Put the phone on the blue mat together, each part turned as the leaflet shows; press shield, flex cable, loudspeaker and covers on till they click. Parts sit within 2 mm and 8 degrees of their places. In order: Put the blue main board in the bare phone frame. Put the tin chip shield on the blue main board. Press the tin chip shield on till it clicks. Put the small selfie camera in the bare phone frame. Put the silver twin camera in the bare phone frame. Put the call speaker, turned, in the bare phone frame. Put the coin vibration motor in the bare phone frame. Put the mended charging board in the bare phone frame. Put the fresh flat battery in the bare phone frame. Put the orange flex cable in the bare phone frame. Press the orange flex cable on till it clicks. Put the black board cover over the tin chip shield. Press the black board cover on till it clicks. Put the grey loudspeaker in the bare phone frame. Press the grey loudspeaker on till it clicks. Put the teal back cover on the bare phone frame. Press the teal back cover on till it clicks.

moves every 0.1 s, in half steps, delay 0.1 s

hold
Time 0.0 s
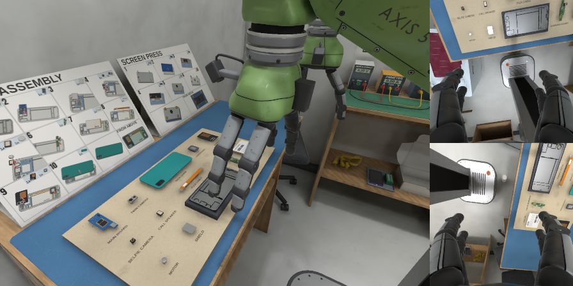C532 R550551369500600498406500535126t518426647i518574647m482574647r482426647e622516370 L514551313500600504564497577126t518574647i518426647m482426647r482574647e578515279

hold
R502500499 L502500499
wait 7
B500496500
B499486500
B499472500
B498460500
B498451500
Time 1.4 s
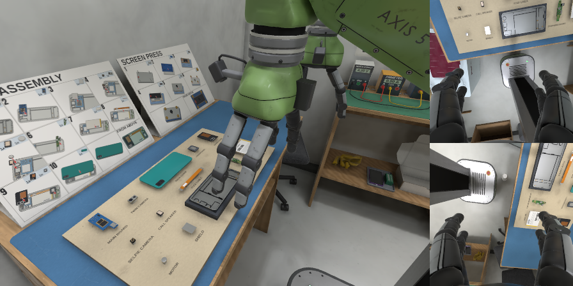C532 R552551373500600499406500535126t518426647i518574647m482574647r482426647e625516375 L516551317500600505564496577126t518574647i518426647m482426647r482574647e581515284

B497447500
B498447499
L498500496 B498453499
B498463500
R493498490 B499475500
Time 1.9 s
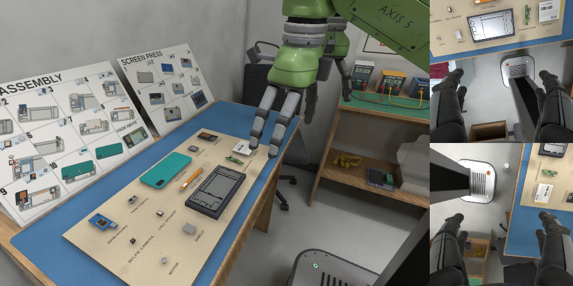C532 R568551399499600498406500535126t518426647i518574647m482574647r482426647e639516398 L532550343499600503564498577126t518574647i518426647m482426647r482574647e595515307

B500489500
hold
hold
hold
hold
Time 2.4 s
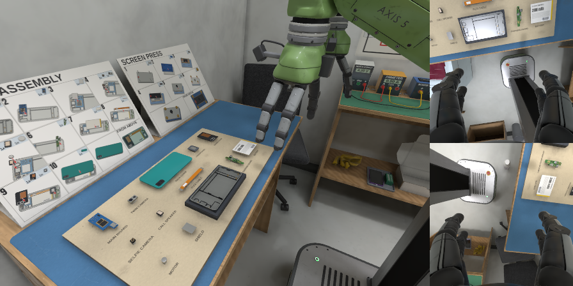C532 R571551402500600498406500535126t518426647i518574647m482574647r482426647e642516403 L534551347500600504564497577126t518574647i518426647m482426647r482574647e599515313

hold
R501500508 L499498507501498502500t500498500i500502500m500502500r500498500
R493500510500504500500 L486500508502492505500t500492500i500508500m500508500r500492500
R483498512500506500500 L458504514507480510500t500488500i500512500m500512500r500488500
R477498517500508500500 L428508521512470517500t500489500i500511500m500511500r500489500e464528518
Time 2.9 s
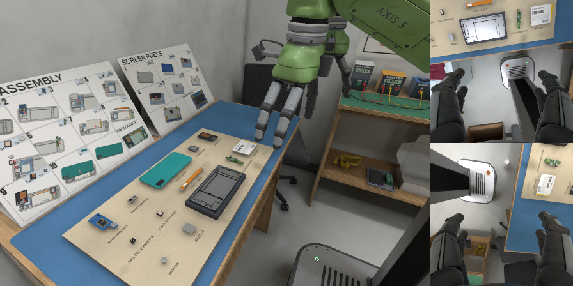C532 R570551404500600498407500536126t518426647i518574647m482574647r482426647e642516403 L533551348498600505562498578126t518571647i518429647m482429647r482571647e598517313

R472500526500510500500 L404510526516458521500t500492500i500511500m500511500r500489500
R471500533500512500500 L391512527518450525500t500494500i500511500m500511500r500489500
R472500541501514502500 L387512522519446527500t500495500i500511500m500511500r500489500
R473500547501516502500 L386512514520444524500t500495500i500511500m500511500r500489500
R476500550500518500500 L388512504520444520500t500493500i500511496m500511496r500489496
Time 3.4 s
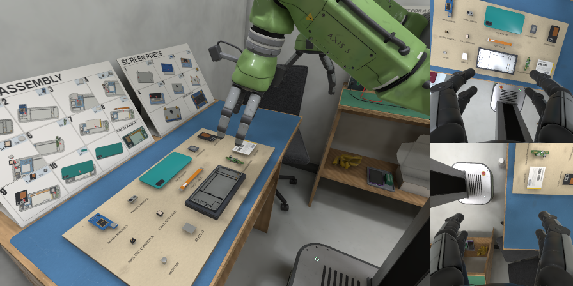C532 R563551412500600498411501545126t518426647i518574647m482574647r482426647e634516404 L507554354476596513528494596093t518556647i518448647m482448647r482552647e585528319

R480498553500518500500 L390512495516444517500t500492499i500511491m500511491r500489491
R485498555503518501500 L392514485514444511500t500491500i500512486m500512486r500488486
R494498555503520501500 L395514477510444508500t500491496i500512488m500512488r500488488
R502498554501520502500 L398516467506444504500t500491492i500511492m500511492r500489492
R510498552501518502500 L398516458504442498500t500491489i500510497m500510497r500490497
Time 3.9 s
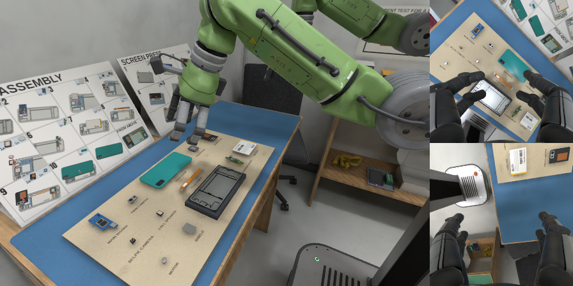C532 R558551426500600498420501560126t518426647i518574647m482574647r482426647e627516407 L476558353460591508479482596061t518544646i518467634m482467634r482533634e568533325

R516498550502516499500 L399516451500442496500t500488488i500506499m500506499r500494499
R520500544502516499500 L402516443494444492500t500490492i500505500m500505500r500495500
R520500539500516500500 L404516433491444489500t500492496r500497500
R520500535500514500500 L408514427488446488500t500495499
R518498529502512499500 L421512430486452489500t500495500
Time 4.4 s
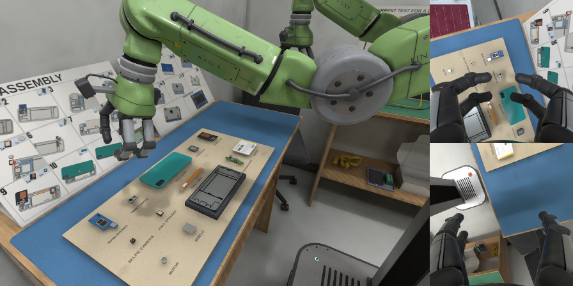C532 R561551439499600498431501572126t518426647i518574647m482574647r482426647e627516409 L449563339468594487432487572034t518528631i518477631m482477631r482523631e542523329

R514498522502510499500 L438508440486460489500t500495500
R512500517500506500500 L462502460490476493500
R509500511500504500500 L484498479495488498500
hold
L503496497
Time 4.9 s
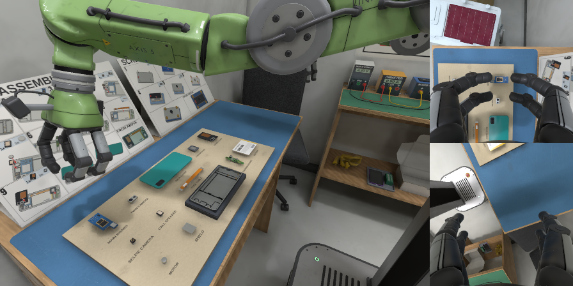C532 R564551445499600498436501577126t518426647i518574647m482574647r482426647e627516410 L435566325484594471413500549027t518521631i518478631m482478631r482522631e521507330

hold
hold
L503500501
R503510501e500506500 L503508501e501510502
R504526500e500524500 L504524500e500526500
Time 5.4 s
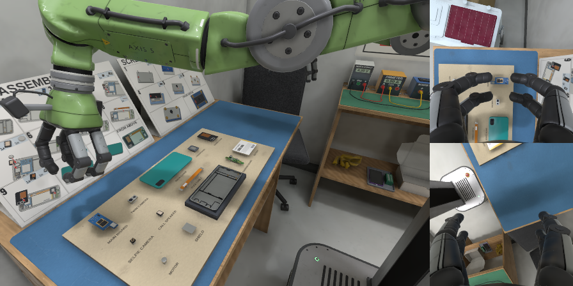C532 R564551445499600499437500577126t518426647i518574647m482574647r482426647e627516410 L435566325483594470413500549027t518521631i518478631m482478631r482522631e521507330

R504540500e498542501 L504538500e498540501
R502546499e496548502 L502546499e498544501
R502550499e498550501 L502548499e498544501
R503544501e498544501 L503542501e498544501
R503528501e496530502 L503526501e498534501
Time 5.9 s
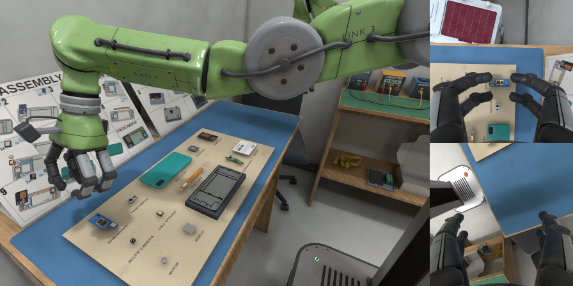C532 R564562445499600499437500577126t518426647i518574647m482574647r482426647e627527409 L435577325483594470413500549027t518521631i518478631m482478631r482522631e521517330

hold
L504498498
hold
hold
L503500501
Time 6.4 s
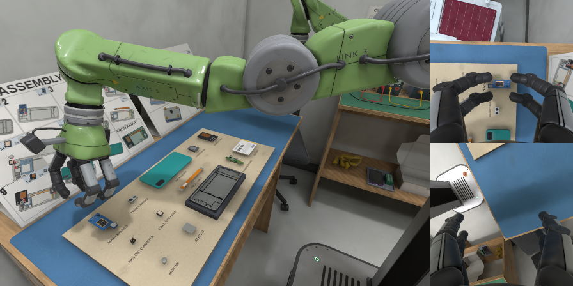C532 R564565445499600499437500577126t518426647i518574647m482574647r482426647e627530410 L435580325483594470413500549027t518521631i518478631m482478631r482522631e521522330

hold
L503506501
L504514498
L505534498
R502500499 L507552497
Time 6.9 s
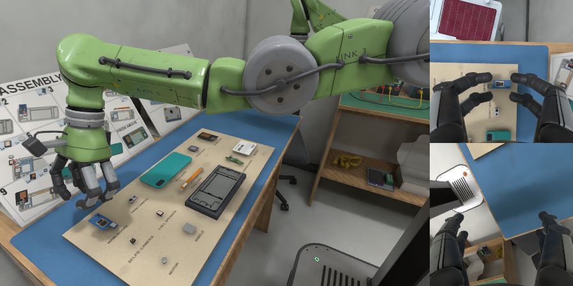C532 R564565445499600499437500577126t518426647i518574647m482574647r482426647e627530410 L435582325483594470413500549027t518521631i518478631m482478631r482522631e521522330

L507560497
L505556498
L505538498
L506520499
hold
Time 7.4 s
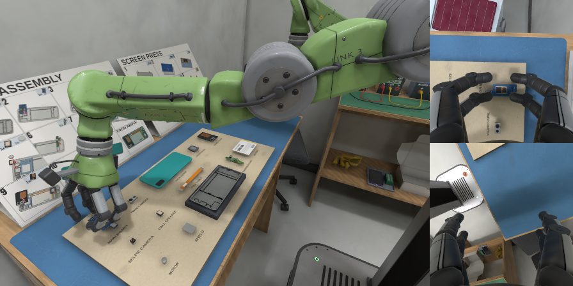C532 R564565445499600499437500577126t518426647i518574647m482574647r482426647e627530410 L436596324484594470413501549027t518521631i518478631m482478631r482522631e521524329

hold
hold
L502498499
hold
hold
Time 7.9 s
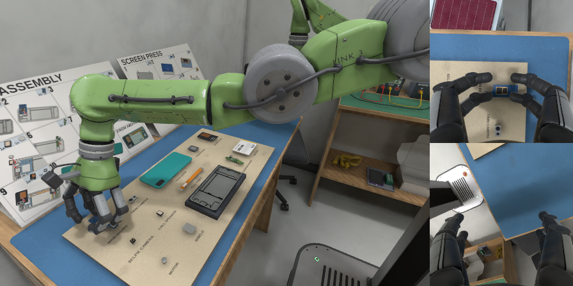C532 R564565445499600499437500577126t518426647i518574647m482574647r482426647e627530410 L436597324483594470413500549027t518521631i518478631m482478631r482522631e521525329

hold
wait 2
L504496500
L506494499
hold
hold
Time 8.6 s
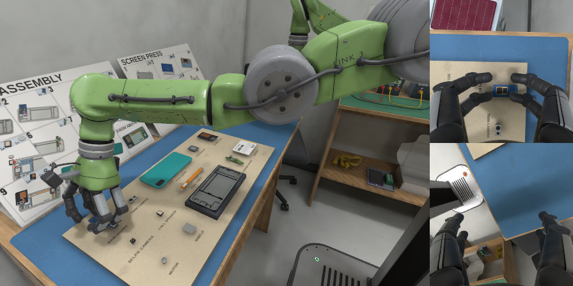C532 R564565445499600499437500577126t518426647i518574647m482574647r482426647e627530410 L436596324483594470413500549027t518521631i518478631m482478631r482522631e522525329

hold
L502500499
L502502499
L503506501
L503508501
L503508501
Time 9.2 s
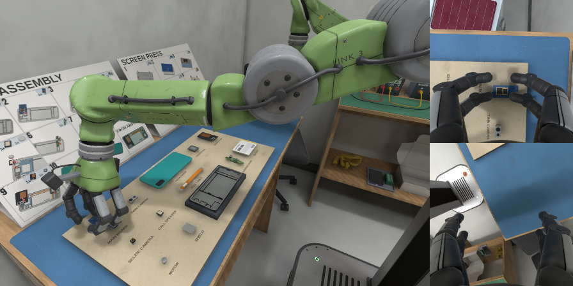C532 R564565445499600499437500577126t518426647i518574647m482574647r482426647e627530410 L436597324483594470413500549027t518521631i518478631m482478631r482522631e521525329

L503506501
L504504500
L502502499
hold
hold
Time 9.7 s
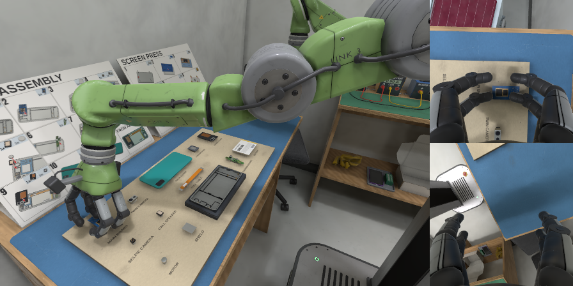C532 R564565445499600499437500577126t518426647i518574647m482574647r482426647e627530410 L436600324483594470413500549027t518521631i518478631m482478631r482522631e521524329

L504500500500498500500
Lt500496500i500505500m500505500r500495500
hold
Li500505500m500505500r500495500
Lt500502499i500501499m500500501r500499499
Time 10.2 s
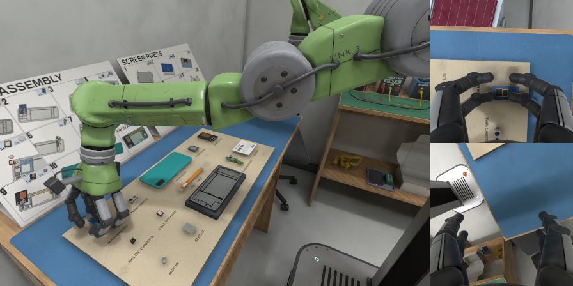C532 R564565445499600499437500577126t518426647i518574647m482574647r482426647e627530410 L436600324484594470412500548021t518518631i518481631m482482630r482518631e520524330

Lt500500498i500503498m500502499r500497498
Lt500499498i500504498m500504498r500495498
Lt500497499i500505498m500505498r500494498
hold
hold
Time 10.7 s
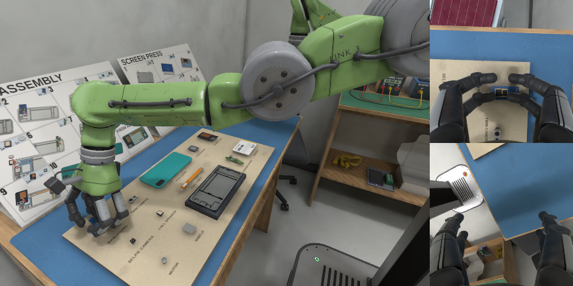C532 R564565445499600499437500577126t518426647i518574647m482574647r482426647e627530410 L436600324484594470412500548015t518517629i518486629m482483630r482517630e520524330

Lt500499500
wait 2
L504494498
L504486498
L503474501
L507468501t500500501i500496502m500502500r500498500
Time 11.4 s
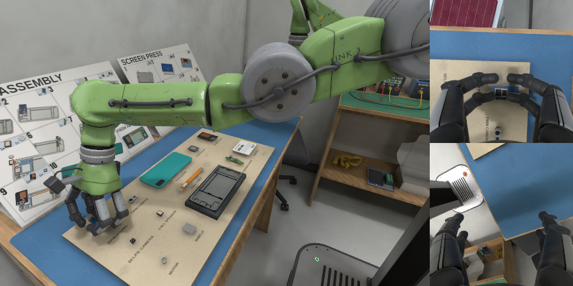C532 R564565445499600499437500577126t518426647i518574647m482574647r482426647e627530410 L436599324484594470412500548011t518515629i518488628m482483630r482517630e521524329

L522472505
L542482510t500500501i500497502m500503500r500498500
L568492520
L594498528
L611500531m500503499r500497499
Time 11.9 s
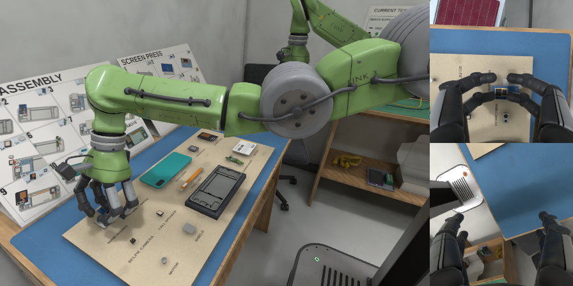C532 R564565445499600499437501577126t518426647i518574647m482574647r482426647e627530410 L444593326483594470412499548015t518515630i518485630m482483631r482517631e531533329

L616500533
L619500534m500504498
L618502533499498498500m500501499
L613502532m500499500r500501500
L603504530
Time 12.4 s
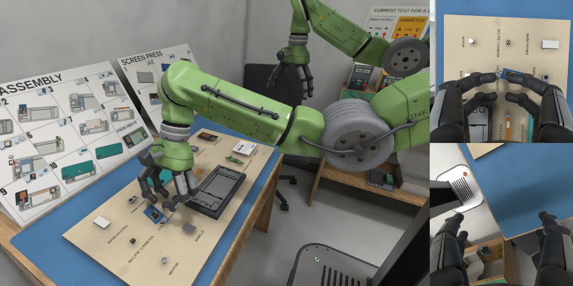C532 R564565445499600499437501577126t518426647i518574647m482574647r482426647e627530410 L474593335482594470412499548015t518515630i518485630m482486630r482514630e557547329

L579508524
L553512516
L527512507
L512510501
hold
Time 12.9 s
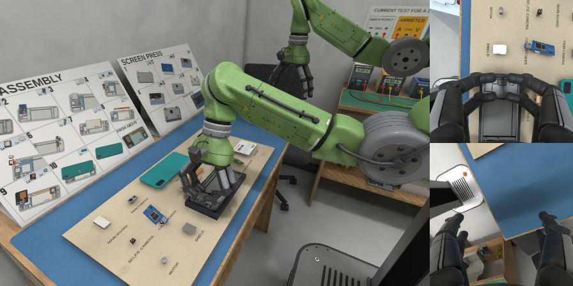C532 R564565445499600499437500577126t518426647i518574647m482574647r482426647e627530410 L492595340483594470412499548015t518515630i518485630m482485630r482515631e571551326

L502502499
hold
hold
hold
hold
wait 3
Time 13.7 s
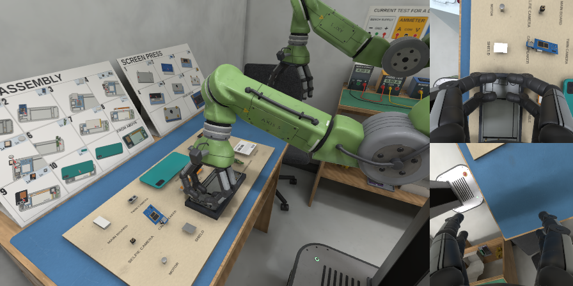C532 R564565445499600499437500577126t518426647i518574647m482574647r482426647e627530410 L492596340484594470412500548015t518515630i518485630m482485630r482515631e571551326

L502500499
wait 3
L499494498
L499488498
L494486496502500499500
L486488493505502498500t500503500i500497500m500497500r500503500
L465492485513508494500t500506500i500494500m500493500r500506500
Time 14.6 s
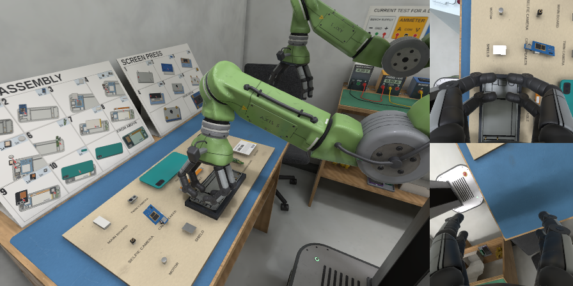C532 R564565445499600499437500577126t518426647i518574647m482574647r482426647e627530410 L491594340484594471412500548015t518515630i518485630m482485630r482516631e570550326

L441498476519514489500m500494500
L418502469523518483500
L407504463527520481500
L409504464527518481500
L421506470522516486500
